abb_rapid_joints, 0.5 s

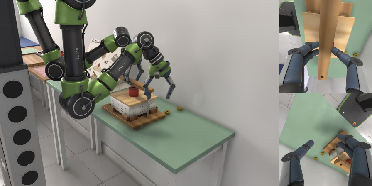R joints 4 -9 137 -26 -96 -148, 399 -292 201, 0 0 -100, -68 73 0, 62, tips 0 -40 145, 12 39 146, -12 39 146. L joints -41 10 113 -23 -91 -148, 455 -52 186, -3 0 -100, 100 -4 -3, 27, tips 0 22 144, 12 -22 146, -12 -22 146. Torso joints 657. Base. Camera -315 -993 631, 60 70 -39, 76 -65 1
T_ROB_R: MoveAbsJ [3.9,-9.2,137.4,-26.3,-95.9,-147.5], vmax, fine, tool0;
T_ROB_R: g_MoveTo 61.5;
T_ROB_R: Set_thumb [0.0,-39.8,144.9];
T_ROB_R: Set_index [11.5,38.8,146.3];
T_ROB_R: Set_middle [-11.5,38.8,146.0];
T_ROB_L: MoveAbsJ [-41.1,10.1,113.0,-22.8,-91.2,-148.4], vmax, fine, tool0;
T_ROB_L: g_MoveTo 27.4;
T_ROB_L: Set_thumb [0.0,22.4,144.0];
T_ROB_L: Set_index [11.5,-22.1,145.6];
T_ROB_L: Set_middle [-11.5,-22.2,145.8];
Set_torso [657.3];
Set_base [0.0,0.0,0.0];

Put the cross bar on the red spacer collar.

T_ROB_R: g_MoveTo 61.9;
T_ROB_R: Set_thumb [0.0,-40.1,145.0];
T_ROB_R: Set_index [11.5,39.1,146.3];
T_ROB_R: Set_middle [-11.5,39.2,146.0];
T_ROB_L: MoveAbsJ [-41.1,9.1,111.5,-22.8,-88.9,-147.4], vmax, fine, tool0;
T_ROB_L: g_MoveTo 12.4;
T_ROB_L: Set_thumb [0.0,-4.5,132.5];
T_ROB_L: Set_index [11.5,3.5,134.9];
T_ROB_L: Set_middle [-11.5,2.9,135.9];
Set_base [0.0,0.1,0.0];
